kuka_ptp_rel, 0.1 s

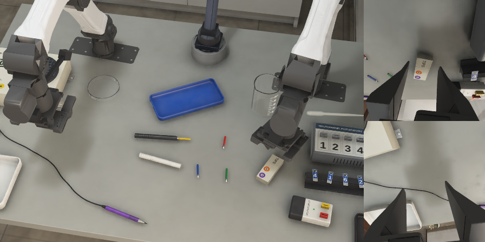R joints 1 30 68 86 90 0, 399 -296 116, -9 0 -100, -2 100 0, 75. L joints 9 -2 125 42 85 -12, 329 253 40, 26 -12 -96, 37 93 -2, 55. Camera 1220 232 1217, -61 -16 -78, -25 97 0

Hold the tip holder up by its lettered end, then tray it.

L: PTP_REL {A1 0.02, A2 0.48, A3 1.12, A4 -2.04, A5 0.07, A6 0.25}
